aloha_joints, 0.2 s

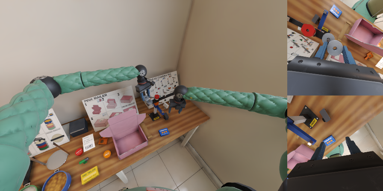R joints 65 59 -87 118 -111 80 68, 636 -284 203, 0 0 -100, -13 -99 0, 66. L joints 77 26 -89 99 92 -81 111, 710 -63 301, -20 -17 -96, -63 78 -1, 49. Torso joints 860. Base. Camera 148 -9 863, 72 -5 -69, -7 -100 0
[1.352, 0.446, -1.555, 1.725, 1.599, -1.411, 1.933, 0.44, 1.135, 1.032, -1.523, 2.054, -1.933, 1.388, 1.183, 0.60, 0.860, 0.000, 0.000, 0.000]

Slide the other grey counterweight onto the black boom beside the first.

[1.349, 0.406, -1.552, 1.696, 1.594, -1.413, 1.944, 0.35, 1.135, 1.031, -1.523, 2.054, -1.933, 1.388, 1.183, 0.60, 0.860, 0.000, 0.000, 0.001]
